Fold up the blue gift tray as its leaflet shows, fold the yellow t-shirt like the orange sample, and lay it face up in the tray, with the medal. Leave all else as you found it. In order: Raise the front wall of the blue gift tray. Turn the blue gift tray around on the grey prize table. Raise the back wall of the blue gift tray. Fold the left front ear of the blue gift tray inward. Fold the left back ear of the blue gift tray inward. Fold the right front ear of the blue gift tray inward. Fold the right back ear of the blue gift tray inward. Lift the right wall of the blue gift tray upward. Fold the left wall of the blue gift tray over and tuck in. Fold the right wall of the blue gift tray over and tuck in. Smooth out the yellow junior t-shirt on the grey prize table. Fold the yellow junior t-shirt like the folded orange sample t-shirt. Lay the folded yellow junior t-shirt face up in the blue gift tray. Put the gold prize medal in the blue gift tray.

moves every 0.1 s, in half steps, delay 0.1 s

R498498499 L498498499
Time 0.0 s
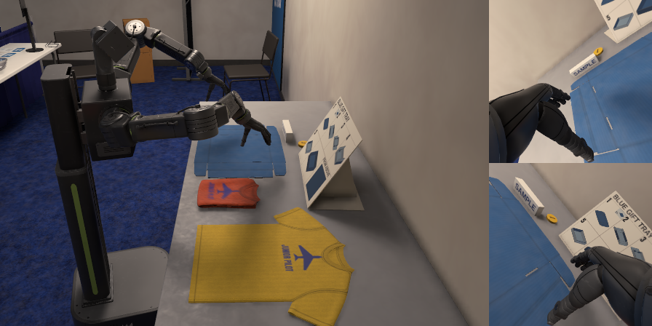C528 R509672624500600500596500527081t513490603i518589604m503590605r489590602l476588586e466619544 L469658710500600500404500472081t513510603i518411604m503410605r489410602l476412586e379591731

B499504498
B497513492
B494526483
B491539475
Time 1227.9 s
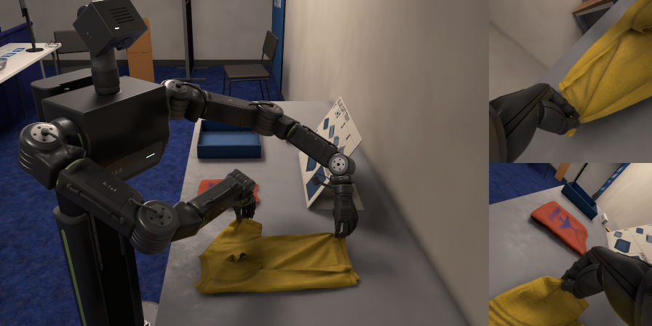C528 R495689521500600500514500599000t512532604i518542605m503540606r490538602l477540592e448639441 L568690503499600500498500600000t513469605i518457606m503459604r490461602l477460592e516626572

R496462473500494500500 L498470493498498499500
R497462472500494500500 L496472492
R496462473500494500500 L496472492
R497464472500496500500 L498472493
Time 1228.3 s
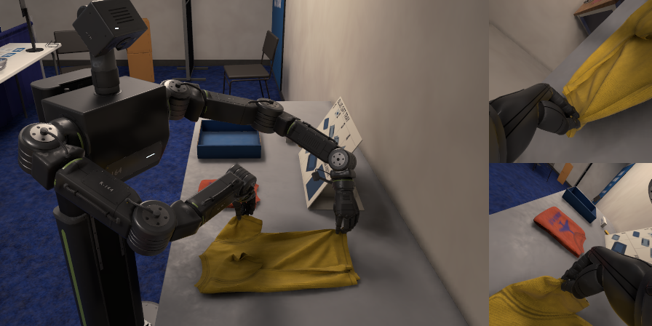C528 R495682517500600500511500599000t512532604i518542605m503540606r490538602l477540592e447637437 L568685502500600500497500600000t513469605i518457606m503459604r490461602l477460592e516624573

R496468471502494501500 L498474490
R497474466503494500500 L497478485503500500500
R498478462504494501500 L497482479504500501500
R498482459507496501500 L498484475506500499500
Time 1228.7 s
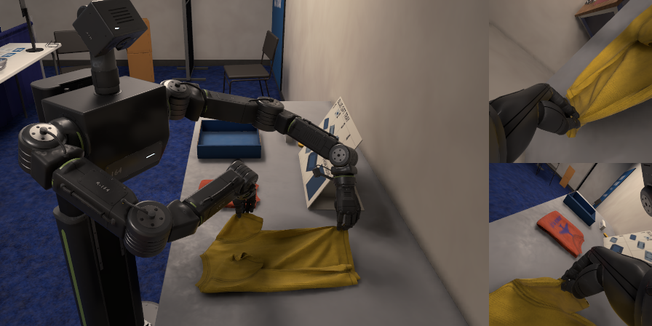C528 R495677511500600501508499600000t512532604i518542605m503540606r490538602l477540592e447634433 L568682500500600501497499600000t513469605i518457606m503459604r490461602l477460592e516623573

R497484456507496501500 L496486473506500499500
R497486456508494499500 L496488473506500499500
R497486456508494499500 L496488473506500499500e510488469
R497486456508494499500 L499488473506500499500
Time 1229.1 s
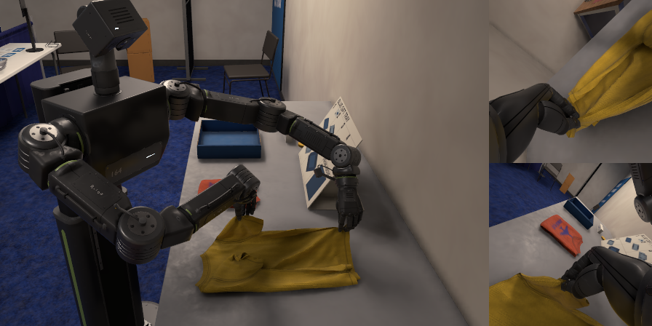C528 R495675504500600506505494600000t512532604i518542605m503540606r490538602l477540592e444634428 L568680496500600504497496600000t513469605i518457606m503459604r490461602l477460592e518622569

R497490456507496501500 L499494473507500501500
R497492456507496501500 L498498475508500499500
R497500456508496499500 L496504473508500499500
R497508456508496499500 L496508473507500498500
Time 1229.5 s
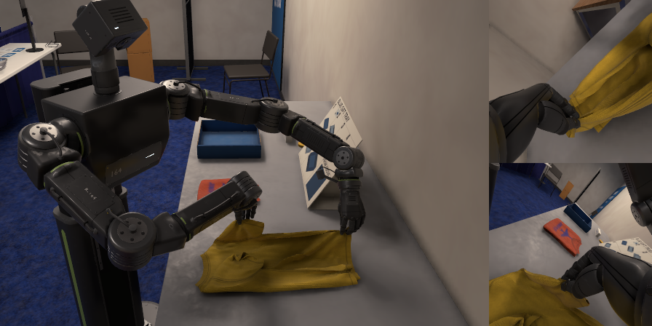C528 R495673497500599511502489599000t512532604i518542605m503540606r490538602l477540592e440635423 L568679491499600508497492600000t513469605i518457606m503459604r490461602l477460592e519620563

R497514456510498500500 L498510475508500499500
R496514458510498500500e480508483 L498512475508500499500
R497514456510498500500 L498510475508500499500
R497514456508498499500 L498512475508500499500
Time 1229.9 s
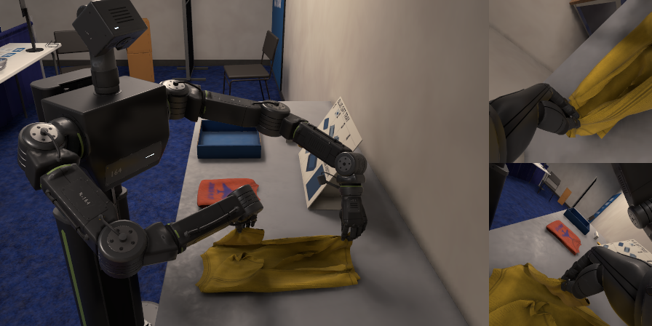C528 R496675488499598517500483598000t512532604i518542605m503540606r490538602l477540592e435637419 L569681486500599514497486599000t513469605i518457606m503459604r490461602l477460592e520620556

R497514456510498500500 L497512479
R497516456510498500500 L497514485506500499500
R498520462510498500500 L495518493
R497524466508498499500e489506494 L496522502504500498500
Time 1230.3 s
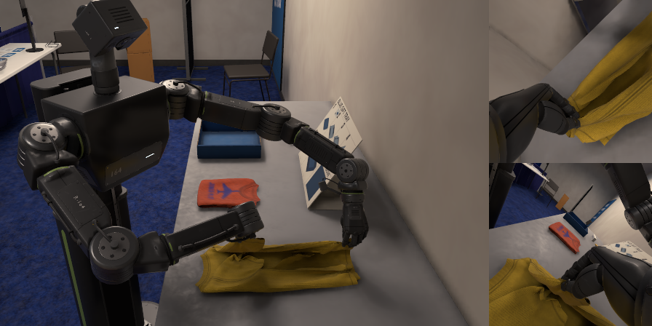C528 R496678482499597523499477597000t512532604i518542605m503540606r490538602l477540592e433639418 L569684483499599517497483599000t513469605i518457606m503459604r490461602l477460592e520621552

R499530470508498499500e491500492 L496524507503500500500
R498534475508500499500e495504496 L497524510503500500500
R498536475510500500500 L497524510503500500500
R498536475510500500500 L496524507503500500500
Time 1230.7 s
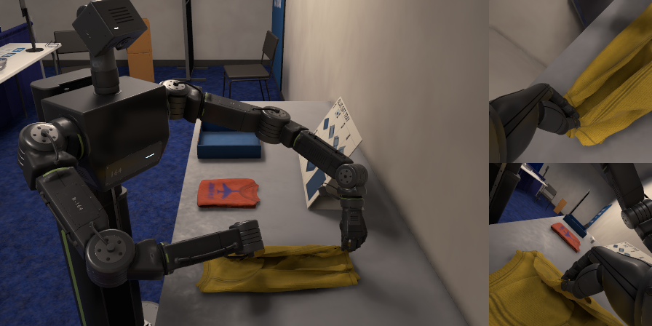C528 R496684476499596529498471596000t512532604i518542605m503540606r490538602l477540592e430641416 L569689485499598519498481598000t513469605i518457606m503459604r490461602l477460592e519624550

R498536475510500500500 L496524507503500500500
R496536476508500499500 L496522507503500500500
R497526485 L496514507
R496512492
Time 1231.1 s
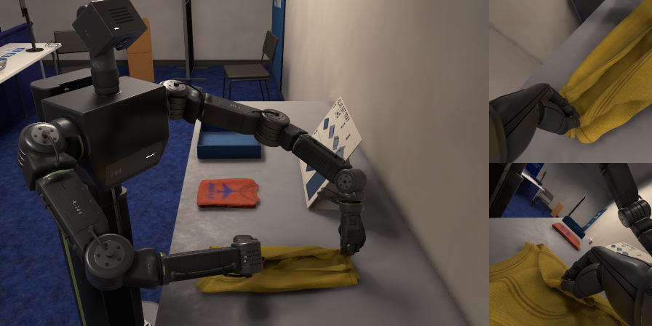C528 R496690473499594534498466594000t512532604i518542605m503540606r490538602l477540592e429644418 L569693486499598520498480598000t513469605i518457606m503459604r490461602l477460592e519625549

L496500502
hold
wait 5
R498498499t505534481i497481490m501490494r499502500l499503500 L497498497t505465480i498519490m501506496r499498500l499497500
R498498496501500498500t502515493i499500499m500505499r499509501l497511502 L497498495t502485493i499500498m501493500r499490501l496489502
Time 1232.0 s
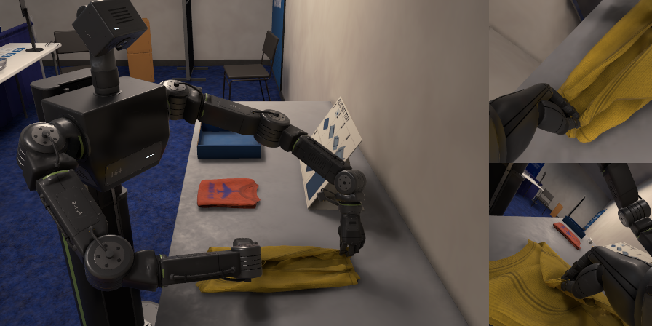C528 R496691472499594534498466594000t512532604i518542605m503540606r490538602l477540592e429644418 L568693486499598520498480598000t513469605i518457606m503459604r490461602l477460592e519626550

R498498493t500489500i500518501m500521500r498524501l499524501 L496498492t500512500i500483500m500483501r498478501l498477501
R498498490t500479501i500523500m500527501r500526500l501525500e504488495 L496498492501500498500t500523500i500478499m501476501r500476501l500477500
R498498490t500473501i499523499m500522499e506484492 L496498492t500526501i500477499m501478500r501485499
R498496490t500485500i499513499m500510498e506482492 Lt500514500i500488500m501488500r502492499l501492499
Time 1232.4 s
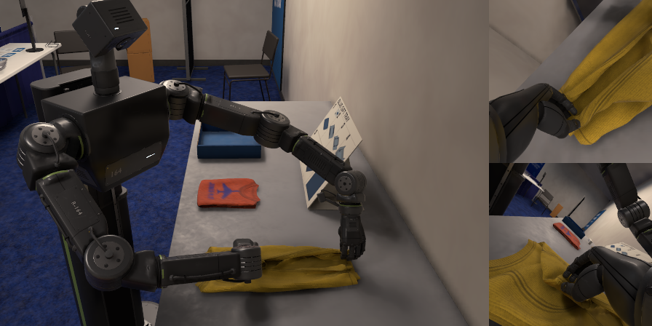C528 R496691471499594534498466594029t513520605i518560606m503563607r488562603l476564593e429643417 L568693485500598521498479598029t513481605i518439605m503439605r488439604l475437593e519625548

R498496490i500504499r501504499l501504499 L497498495i500496500m500496500r501495499l502495499
R498496490t499500500 L497496495i500501500
R496496492t500501500i500499500m500499500 L496496492m500501500l501498499
R496496492 L496496492t500499500
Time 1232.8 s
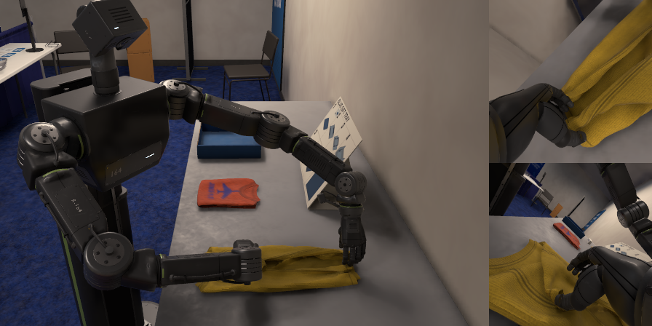C528 R496690470499594534498466594045t513510604i518568605m503568605r490568602l477570592e429642416 L568693484500598521497479598046t513490604i518432605m503432605r490433602l477431592e518625547

R496496492 L496498492
R498496490 L497498495
R499496492 L497498495
R499494492 L497492495
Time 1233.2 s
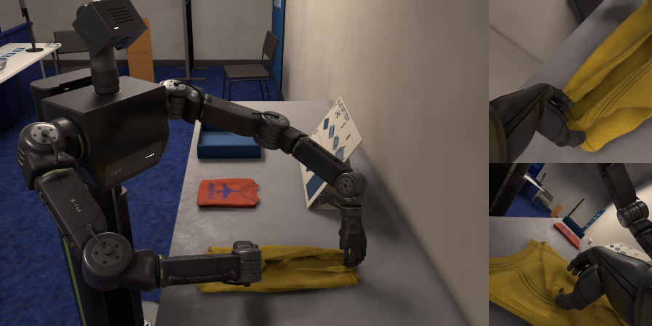C528 R496690468499594534498466594044t513511604i518567605m503567605r490568602l477570592e429641416 L568693483500598521498479598044t513489604i518432605m504432605r490432602l477431591e518626545

R499476492496500499500 L497470495497500500500
R502456491490500500500 L494444498492500501500
R509440492483500499500e518444478 L488428505486492498500
R516436493479500501500e527432483 L480428512483486499500
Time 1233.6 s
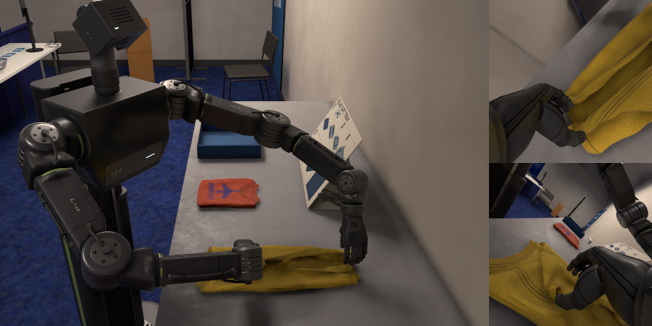C528 R497685466500595531498469595044t513511604i518567605m503567605r490568602l477570592e430637413 L568688482500598518497482598044t513489604i518432605m504432605r490432602l477431591e519623550

R514452496484500500500e523446491 L481448513484488500500
hold
R500492500497500500500
hold
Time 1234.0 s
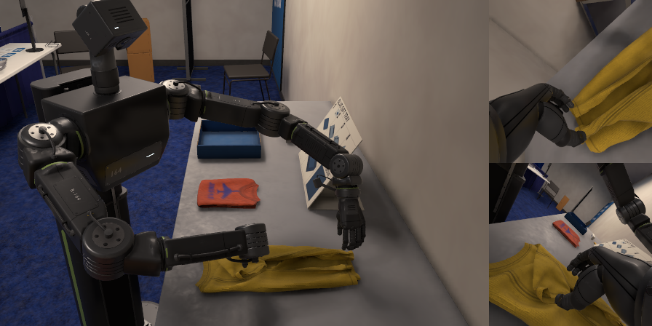C528 R499678465500597523498477597044t513511604i518567605m503567605r490568602l477570592e432630412 L566680483500599511491489599044t513489604i518432605m504432605r490432602l477431591e520621558

hold
R519490495494512501500 L490490509498488499500
R542482493490522502500 L481480520497476497500e499480546
R560478490487530503500 L473474527494468498500
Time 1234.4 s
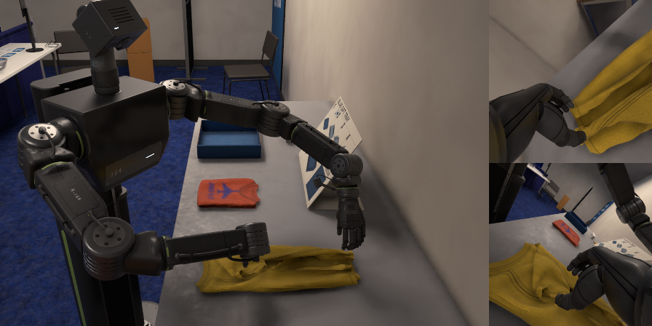C528 R500678465500598522499478598044t513511604i518567605m503567605r490568602l477570592e433630412 L566680483499599510490490599044t513489604i518432605m504432605r490432602l477431591e519621559

R563476490486532501500 L470472527494466498500
R564476488485532503500 L468472526494466498500
R566476487485532503500 L470472524491466498500
R566476487485532503500 L470472524491466498500
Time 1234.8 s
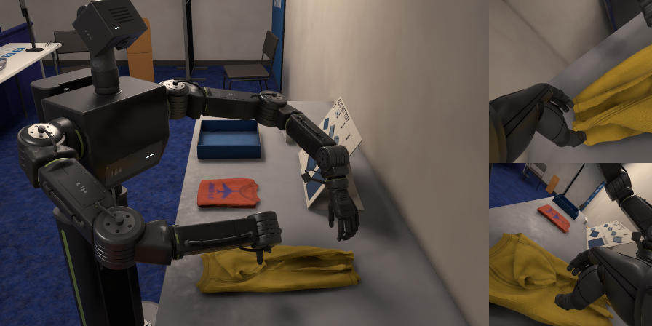C528 R513674463500599513520487597044t513511604i518567605m503567605r490568602l477570592e440624417 L561675488499600506468494594044t513489604i518432605m504432605r490432602l477431591e518616573

R564476488483534502500 L468472526493464499500
R566476490483534502500e536462538 L468472526494464498500
R562476491486530501500e535464542 L470474524494468498500
R543482492490522500500 L479482516496478499500
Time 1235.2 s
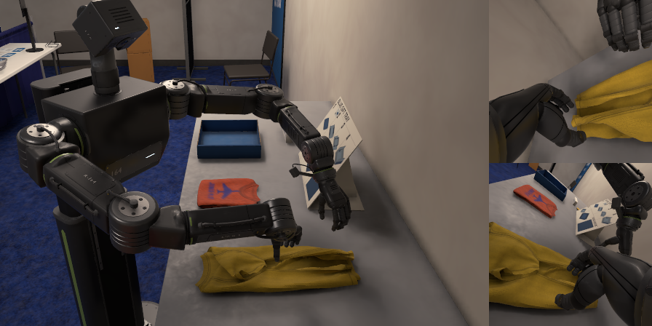C528 R523671461500600505536496593044t513511604i518567605m503567605r490568602l477570592e445620421 L557671492500600502450498587044t513489604i518432605m504432605r490432602l477431591e516614579

hold
L494496501
hold
hold
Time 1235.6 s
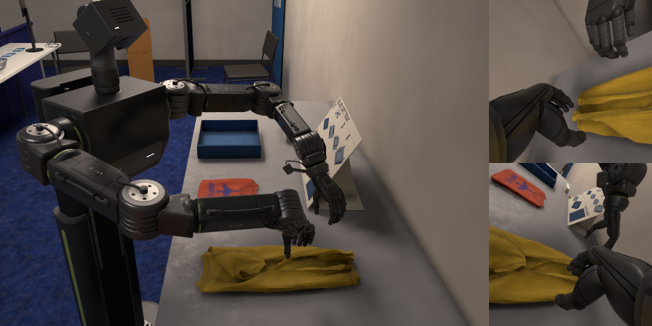C528 R529669460500600500545500589044t513511604i518567605m503567605r490568602l477570592e448616425 L554669494500600500442500582044t513489604i518432605m504432605r490432602l477431591e514613583

hold
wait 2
L497500500
R494498501
hold
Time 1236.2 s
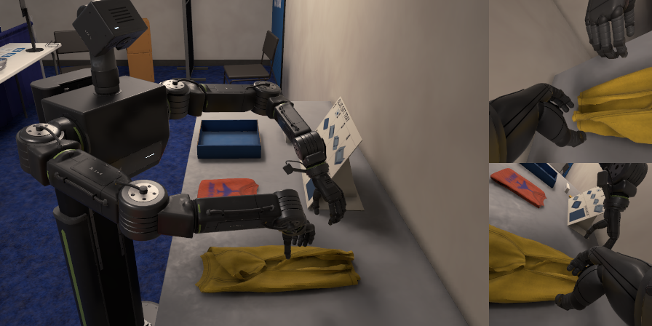C528 R529669460500600500545500589044t513511604i518567605m503567605r490568602l477570592e448616424 L554669494500600500442500582044t513489604i518432605m504432605r490432602l477431591e514613583

hold
L497498500
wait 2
R495498496 L497498497 B500500501
R494498495 L495498493 B500500503
R492498491500502500500 L496498489500502500500 B500500505
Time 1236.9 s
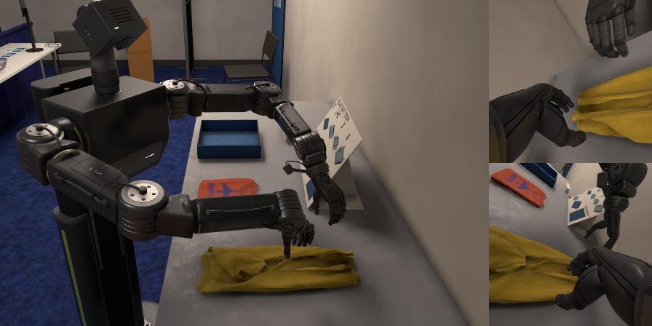C528 R529669460500600500545500589044t513511604i518567605m503567605r490568602l477570592e448616424 L554669494500600500442500581044t513489604i518432605m504432605r490432602l477431591e514613583

R491500490500504500500 L494498485 B500499506
R490500487 L494498482500504500500 B500499508
R488498483500504500500 L492498478500504500500 B500499509
R487498479500504500500 L493498474500506500500 B500499511
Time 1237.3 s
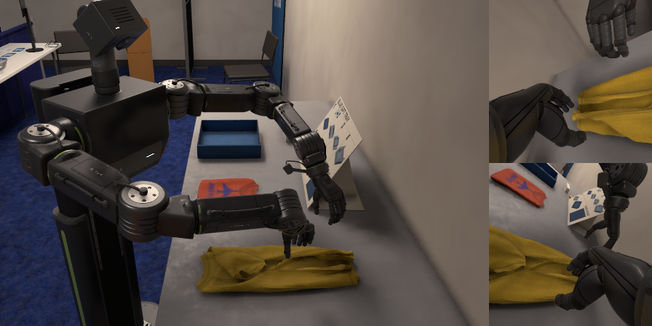C528 R529669460500600500545500589044t513511604i518567605m503567605r490568602l477570592e448617423 L554669495500600500442500581044t513489604i518432605m504432605r490432602l477431591e514613583

R485498477500506500500 L495498472500506500500 B500499512
R485498474500506500500 L493498468500506500500 B501499514
R485498472500508500500 L493498465500506500500 B501499515
R483498468500508500500 L492498462501508498500 B500499516
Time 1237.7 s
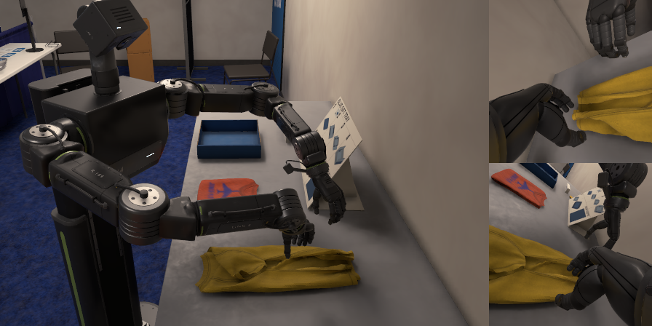C528 R529669461500600500545500590044t513511604i518567605m503567605r490568602l477570592e449617421 L554669495500600500442499581044t513489604i518432605m504432605r490432602l477431591e513614583

R481498466500508500500 L492498460500508497500 B500498517
R478498466500508500500 L489496457498510499500 B500498518
R478498464500508500500 L489498454498510499500e514502462 B500498519
R478500461500510500500 L488498451500510500500e516500456 B500498520
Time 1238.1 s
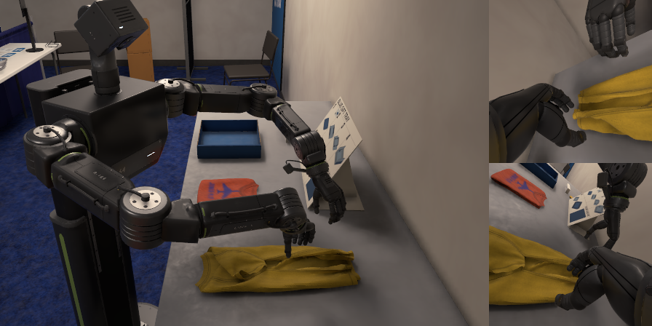C528 R529668461500600500544500590044t513511604i518567605m503567605r490568602l477570592e450617418 L554669496500600501441500581044t513489604i518432605m504432605r490432602l477431591e511615583

R478500458500510500500e474492468 L490498450500510500500e516500456 B501498522
R476498457500510500500 L489498447500510500500 B501498523
R476498457500510500500 L491498445500510500500 B500498523
R475498455500512500500 L489498444500510500500 B500498523
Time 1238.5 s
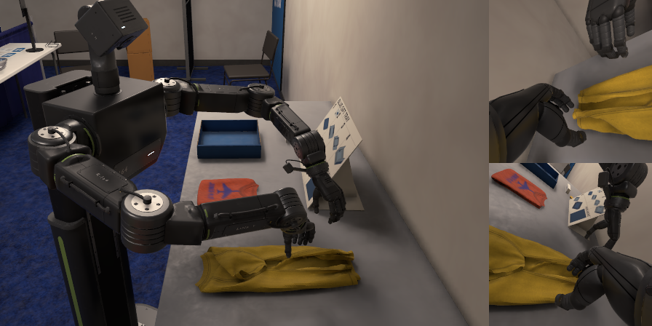C528 R529669461500600500544500590044t513511604i518567605m503567605r490568602l477570592e452615413 L555669496500600501441499581044t513489604i518432605m504432605r490432602l477431591e509615582

R473498454500512500500 L488496443498512499500 B500498524
R474498453502512501500 L488498443498512499500 B501498524
R476500451502512501500 L489500441498512499500 B501498524
R476500451500512500500 L489500441500512500500 B500498525
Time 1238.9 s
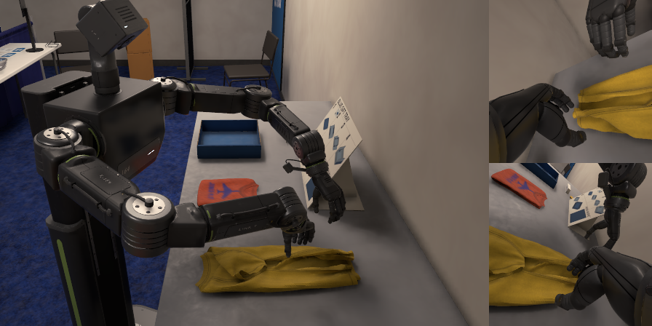C528 R529668462501600500544500590044t513511604i518567605m503567605r490568602l477570592e453615410 L554669496500600500441500581044t513489604i518432605m504432605r490432602l477431591e507616582

R476500451500512500500 L489498441500512500500 B500498525
R474498453500512500500 L486496442500512500500 B500498525
R474498453499512502500e469492469 L489498441500512497500e512498451 B501498525
R474498453499512502500e467490468 L489500441498512499500 B501498525
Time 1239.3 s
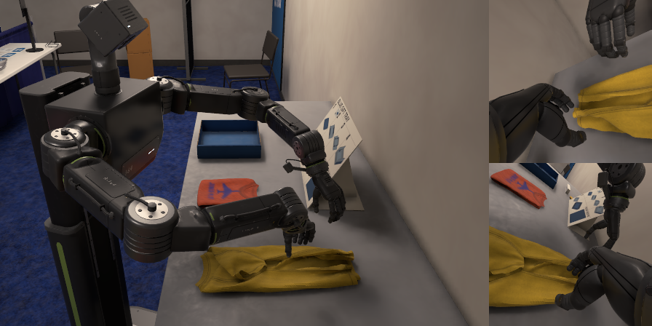C528 R529669462501600500544500590044t513511604i518567605m503567605r490568602l477570592e455615407 L554669497500600500441499581044t513489604i518432605m504432605r490432602l477431591e504617580

R476498454500512500500e467488468 L490498443500512500500 B500498524
R476498454500512500500 L490498443500510500500 B500498524
R475498455500510500500 L488496443501510498500 B500498524
R476498457500510500500 L489498447500510497500 B501498523
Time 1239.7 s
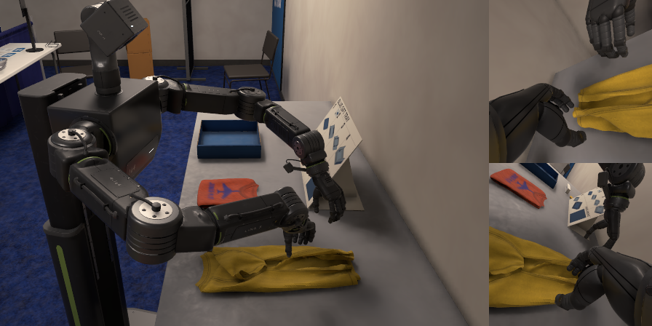C528 R529669462501600500544500590044t513511604i518567605m503567605r490568602l477570592e458613403 L555669497500600501441499580044t513489604i518432605m504432605r490432602l477431591e501616578

R478500458500510500500 L491498448498512499500 B501498522
R479500459500510500500 L491500448500510500500 B500498522
R479498459499510502500 L491498451500510500500 B500498521
R479498462500510500500 L489496454500510500500 B500498519
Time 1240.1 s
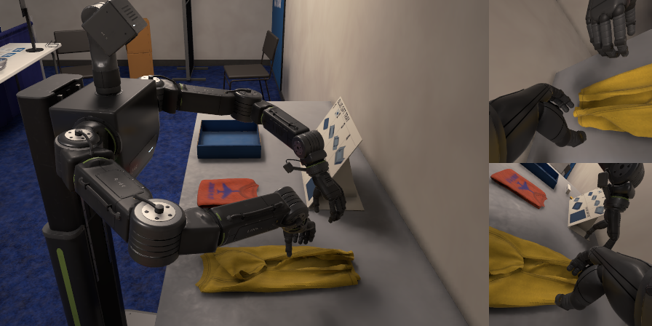C528 R530669462501600500543500590044t513511604i518567605m503567605r490568602l477570592e459613401 L555669497500600501441499580044t513489604i518432605m504432605r490432602l477431591e499617577

R480498465500508500500 L492498457498510499500 B500498518
R483500468500508500500 L492500460498508499500 B500498518
R483498470499508502500 L492498462498508499500 B501498517
R485498472499508502500 L493498465500506500500 B501499515
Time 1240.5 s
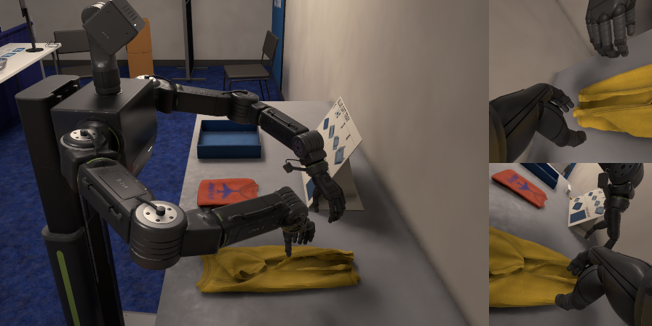C528 R529669462501600500543500590044t513511604i518567605m503567605r490568602l477570592e460612399 L555669497500600500441500580044t513489604i518432605m504432605r490432602l477431591e496618575

R486498473500506500500 L493498468500506500500 B500499514
R485498477500506500500 L493498471500506500500 B500499512
R485498480500506500500 L492498475 B500499511
R488500483 L495498478500506500500 B500499510
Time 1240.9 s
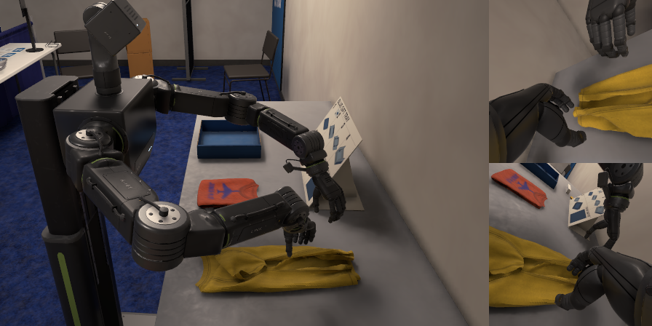C528 R530669462501600500543500590044t513511604i518567605m503567605r490568602l477570592e461612398 L555669497500600500440500580044t513489604i518432605m504432605r490432602l477431591e494618574

R492500485500504500500 L497500482 B500499508
R493498489 L496498486 B500500506
R494498492500504500500 L496498489498502499500 B500500505
R494498495 L495498493 B500500504
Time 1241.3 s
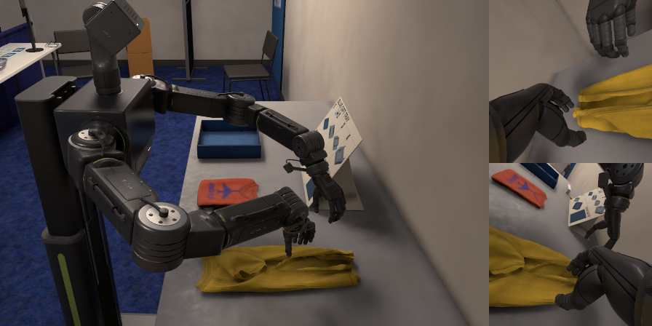C528 R529669462500600500544500590044t513511604i518567605m503567605r490568602l477570592e461612398 L555669497500600501441499580044t513489604i518432605m504432605r490432602l477431591e493618572

hold
hold
hold
hold
R526498506500512500500 L506498499500490500500
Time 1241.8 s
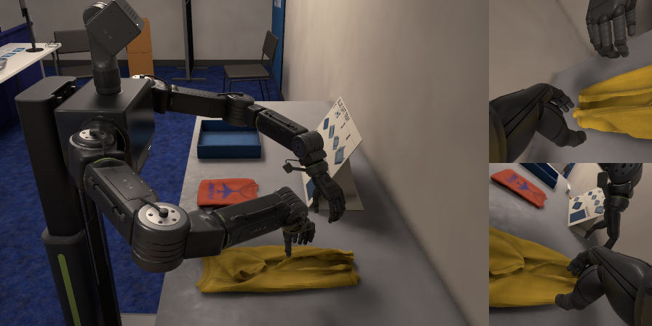C528 R529669462500600500544500590044t513511604i518567605m503567605r490568602l477570592e461612397 L555669497500600500441500580044t513489604i518432605m504432605r490432602l477431591e493619573

R555498509500526500500 L515498497500480500500
R576498511500536500500 L522498495500474500500
R583498512500538500500 L522498495500472500500
R583498512498538499500 L521498494500472500500
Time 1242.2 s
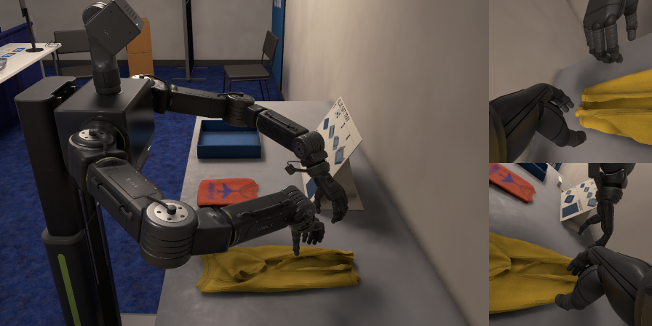C528 R537669463500600500554500584044t513511604i518567605m503567605r490568602l477570592e465612401 L557669496500600500434500575044t513489604i518432605m504432605r490432602l477431591e493618570

R583498512498538499500 L521496494498472499500
R582496511500538497500e551494555 L521496494498472499500
R583496512500538497500 L522498495501472498500
R583496512500538497500 L522498495501470498500
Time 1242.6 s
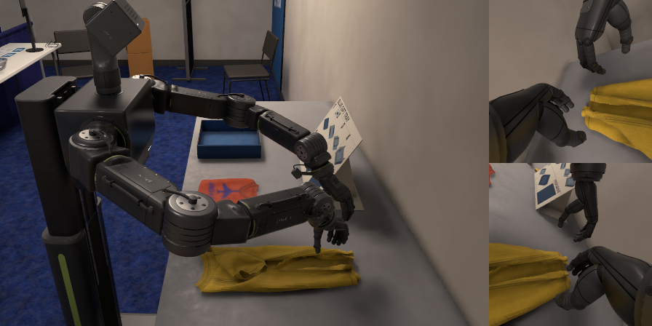C528 R553669465499600500573501568044t513511604i518567605m503567605r490568602l477570592e475611411 L562669494500600500421500561044t513489604i518432605m504432605r490432602l477431591e494617564

R579498511498536499500 L522498495501472498500
R553496508500526497500 L514498496498480499500
R526496506
R506496502500506497500
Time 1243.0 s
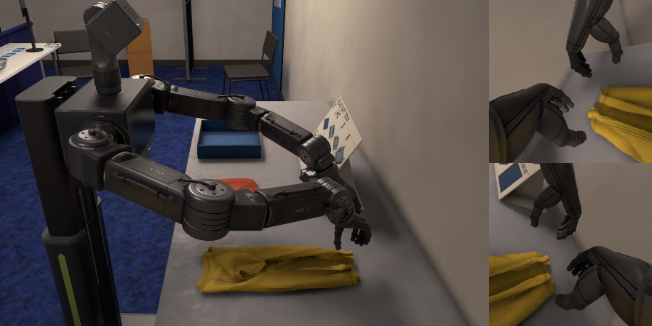C528 R566669466499600500585501553044t513511604i518567605m503567605r490568602l477570592e481612420 L566669493500600500413500548044t513489604i518432605m504432605r490432602l477431591e494617560

hold
hold
hold
hold
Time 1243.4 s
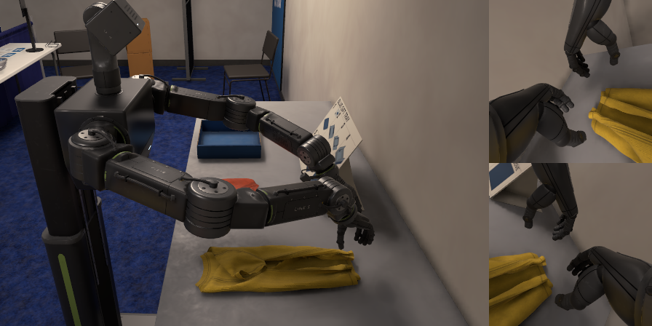C528 R566669466500600500585500552044t513511604i518567605m503567605r490568602l477570592e481611420 L566669493500600500412500548044t513489604i518432605m504432605r490432602l477431591e494617560

R499498504 L497498503
R498498506 L498498506
hold
hold
hold
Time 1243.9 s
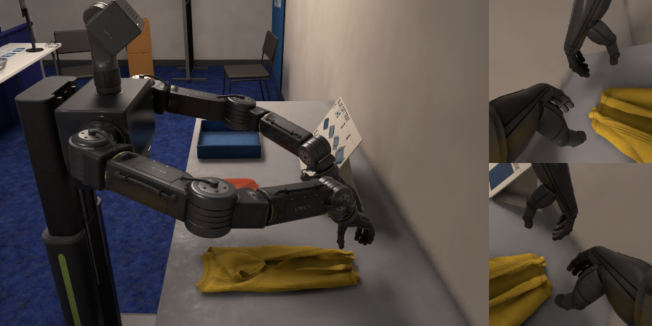C528 R566669467500600500586500552044t513511604i518567605m503567605r490568602l477570592e481612420 L566669494500600500412500548044t513489604i518432605m504432605r490432602l477431591e494617560

hold
R499502502 L496502502
R499516502e505516507 L496514502e501514493
R497534503e505534507 L496534502e501532493
R496552502e503550505 L499552502e499550492
